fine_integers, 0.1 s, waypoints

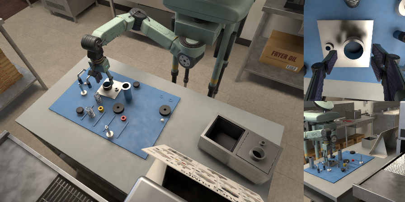R 549 -346 972, -1 0 -100, 13 -99 0, 66. Base. Camera 1031 275 1774, -49 -33 -81, -50 86 -5
54937,-34622,97195,31338,1987,-86,6551,0,0,0

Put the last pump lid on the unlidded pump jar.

54940,-34441,94826,31333,2235,24,6549,0,86,2
